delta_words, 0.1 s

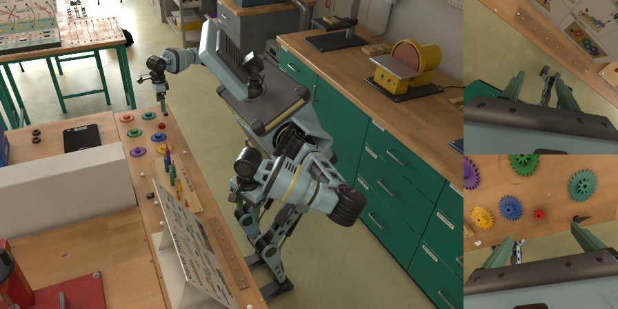R -359 1000 1685, -1 100 -4, -33 4 94, 110. L 41 936 895, 0 100 0, -70 0 72, 60. Base. Camera 1131, -1 62 79, 100 1 0

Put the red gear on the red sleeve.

R left 3 down 12 near 7 tipaway 1 ccw 2 L right 0
